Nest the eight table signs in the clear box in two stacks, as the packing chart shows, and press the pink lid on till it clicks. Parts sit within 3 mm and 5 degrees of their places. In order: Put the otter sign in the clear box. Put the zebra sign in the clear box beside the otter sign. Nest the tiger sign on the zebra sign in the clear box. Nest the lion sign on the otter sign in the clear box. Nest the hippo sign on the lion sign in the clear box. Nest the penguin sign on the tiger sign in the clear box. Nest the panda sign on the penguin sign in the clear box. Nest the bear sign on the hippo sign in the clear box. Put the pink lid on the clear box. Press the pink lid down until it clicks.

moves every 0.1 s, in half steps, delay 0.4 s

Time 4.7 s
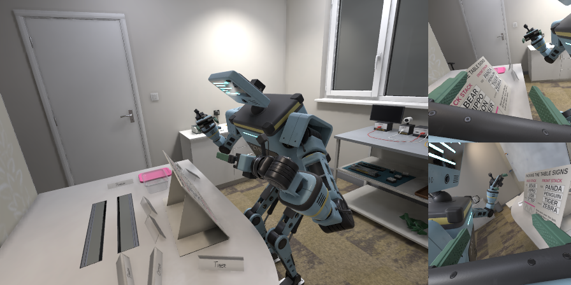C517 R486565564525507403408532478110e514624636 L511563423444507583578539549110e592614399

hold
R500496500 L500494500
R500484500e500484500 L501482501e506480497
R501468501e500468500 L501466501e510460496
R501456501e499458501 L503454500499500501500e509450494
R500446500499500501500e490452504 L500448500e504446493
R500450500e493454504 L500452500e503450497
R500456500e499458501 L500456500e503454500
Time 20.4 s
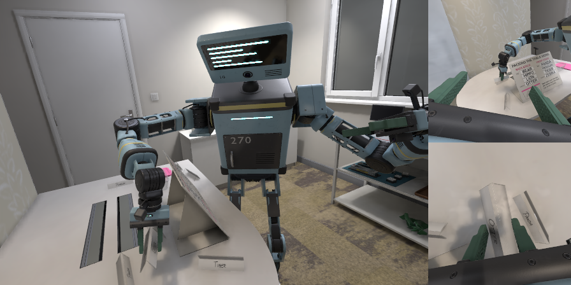C517 R442617377492596473403485478042e410540455 L591536383400506502504539592110e660583440

B495495493
B490490486
R497500503500500500500 B485484478
B481480471
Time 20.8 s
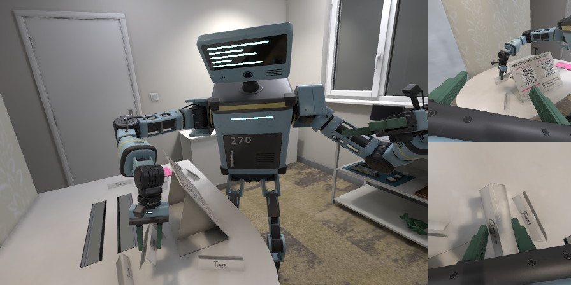C517 R442615377492596473403486478042e410540455 L591536383400506502504539592110e660583440

B477476465
B473472460
R500498503 B470469456
B468468452
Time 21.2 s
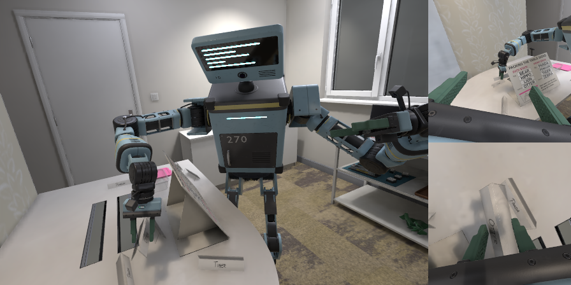C517 R431615388490596474403485483042e404540465 L581536386400506507509539592110e654583439

B467467450
B466466450
B466466451
B468467452
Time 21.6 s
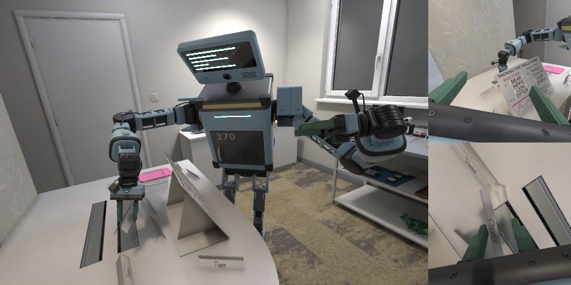C517 R407615417487596476401485496042e391540495 L554536397402506520521539590110e635583440

B470469454
B472472458
B475475463
B480479469
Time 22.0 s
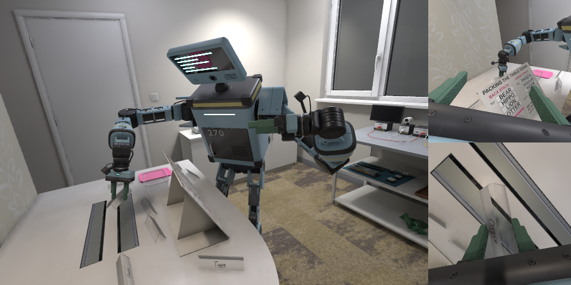C517 R382615457483596478402485511042e379540536 L525536414406506535534539585110e611583444

B484483476
B489488483
B494493490
hold
